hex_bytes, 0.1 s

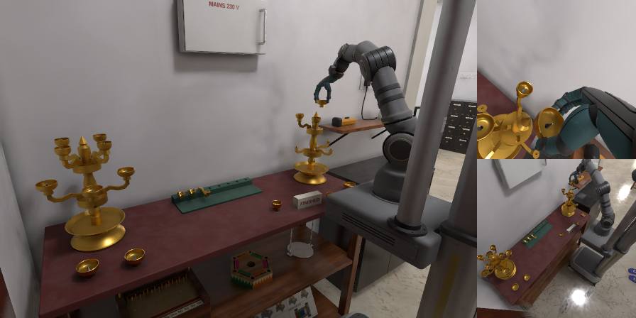R 380 143 1268, -1 99 -12, -50 10 86, 45, tips 13 9 105, 21 67 106, 5 67 105. Base. Camera 523, 0 32 95, 100 -1 0

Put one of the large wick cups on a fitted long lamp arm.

71A81387D7B87CE7E7A06800800800800800800800800800800800800
